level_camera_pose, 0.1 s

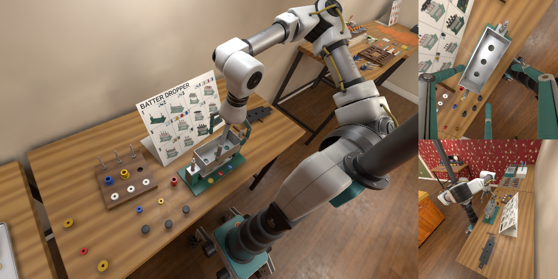R 126 540 416, 1 100 -1, 64 -2 -77, 127, tips 0 -70 199, 61 35 200, -61 35 199. Base. Camera 1627, 11 78 62, 99 -13 0
R531635354501600499564498423127t500500500i500500500m500500500 B500500500

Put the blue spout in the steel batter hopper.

R530635353502600499564498423128i501501500m499500500 B487536508
